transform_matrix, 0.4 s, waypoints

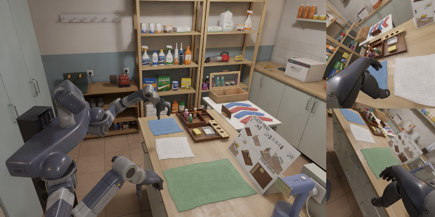R 422 -161 203, 0 0 -100, 64 76 0, 68, tips 15 6 124, 21 88 126, 4 88 125, -12 89 122, -28 91 109. L 443 482 222, 0 0 -100, -71 -71 0, 69, tips 15 -5 125, 23 -89 125, 6 -89 125, -10 -40 66, -21 -39 59. Base. Camera 532 -815 927, -6 89 -45, 100 8 1
right matrix: -0.765 0.644 0.002 0.422 0.644 0.765 0.001 -0.161 -0.001 0.002 -1.000 0.203; gripper: 0.068; thumb: 0.015 0.006 0.124; index: 0.021 0.088 0.126; middle: 0.004 0.088 0.125; ring: -0.012 0.089 0.122; little: -0.028 0.091 0.109
left matrix: 0.705 -0.709 0.000 0.443 -0.709 -0.705 -0.002 0.482 0.002 0.002 -1.000 0.222; gripper: 0.069; thumb: 0.015 -0.005 0.125; index: 0.023 -0.089 0.125; middle: 0.006 -0.089 0.125; ring: -0.010 -0.040 0.066; little: -0.021 -0.039 0.059
base: 0.000 0.000 0.000

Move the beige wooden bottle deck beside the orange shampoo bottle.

right matrix: -0.765 0.644 0.002 0.422 0.644 0.765 0.000 -0.160 -0.002 0.002 -1.000 0.203; thumb: 0.015 0.005 0.124; ring: -0.013 0.089 0.122; little: -0.027 0.091 0.109
left matrix: 0.705 -0.709 0.000 0.443 -0.709 -0.705 -0.002 0.483 0.002 0.002 -1.000 0.222; gripper: 0.070; index: 0.023 -0.090 0.125; middle: 0.007 -0.089 0.125; ring: -0.010 -0.040 0.067; little: -0.021 -0.040 0.059
base: -0.015 0.126 -0.126
